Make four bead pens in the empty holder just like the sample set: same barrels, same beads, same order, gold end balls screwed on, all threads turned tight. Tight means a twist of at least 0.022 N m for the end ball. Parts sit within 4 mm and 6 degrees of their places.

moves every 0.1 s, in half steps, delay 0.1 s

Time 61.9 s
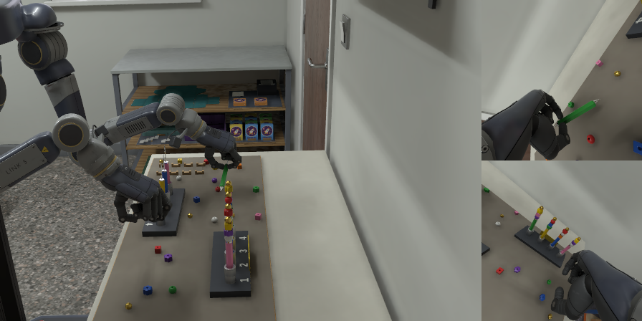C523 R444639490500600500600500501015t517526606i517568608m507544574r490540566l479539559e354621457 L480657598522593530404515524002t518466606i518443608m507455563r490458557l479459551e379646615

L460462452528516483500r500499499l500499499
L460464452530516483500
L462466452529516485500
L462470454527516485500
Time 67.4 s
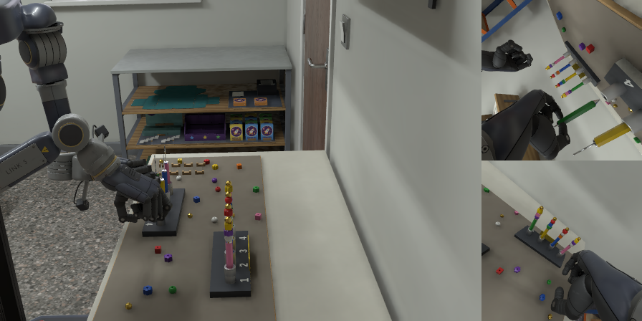C523 R444639490500600500600500501015t517526606i517568608m507544574r490540566l479539559e354621457 L443640549587510548451500587002t518466606i518443608m507455563r490458556l478458551e364650619

L502514502499500508500
L502516502498500510500
L500518502500500510500
L500520502500500510500
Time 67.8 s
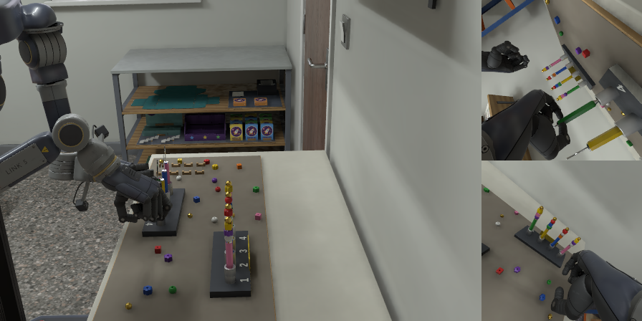C523 R444639490500600500600500501015t517526606i517568608m507544574r490540566l479539559e354621457 L443644549586516548452497587002t518466606i518443608m507455563r490458556l478458551e364650619

L500520502499500508500
L500520502499500506500
L498522502
L498522502t501494498i502506496r500499500
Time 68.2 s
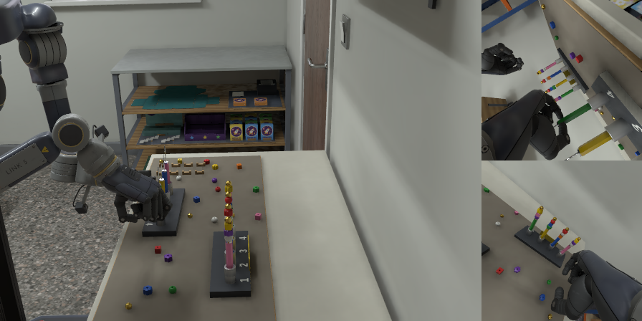C523 R444639489500600500600500501015t517526606i517568608m507544574r490540566l479539559e354621457 L444649549585520548452495587002t518466606i518443608m507455563r490458556l478458551e364650619

L498524502
L498526502
L498526502
L500524502
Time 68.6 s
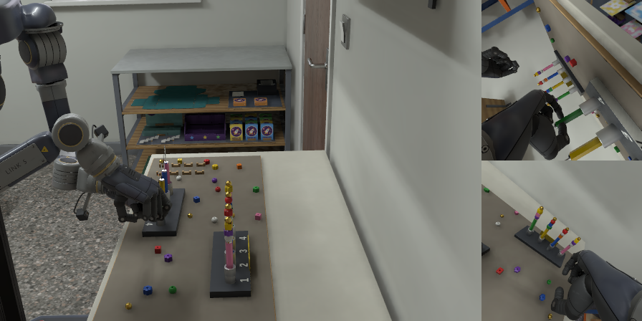C523 R444639490500600500600500501015t517526606i517568608m507544574r490540566l479539559e354620457 L443654549585520548452496587001t517466607i520444608m507455563r490457556l478458551e363650620

L500518502
hold
hold
hold
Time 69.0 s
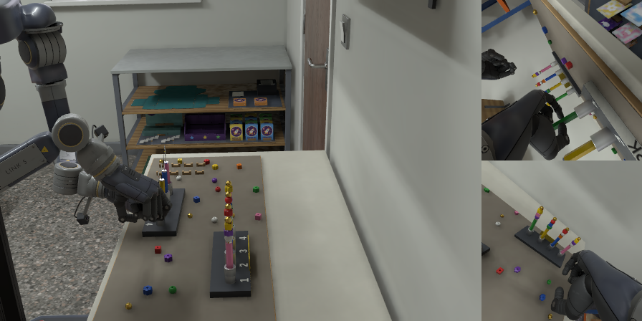C523 R444639490500600500600500501015t517526606i517568608m507544574r490540566l479539559e354621457 L443655549585520548452495587002t517466606i520444608m507455563r490457556l478458551e363650620

L500500502
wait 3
L498498502
hold
hold
L500500502t503494498i500506496
Lt503495498
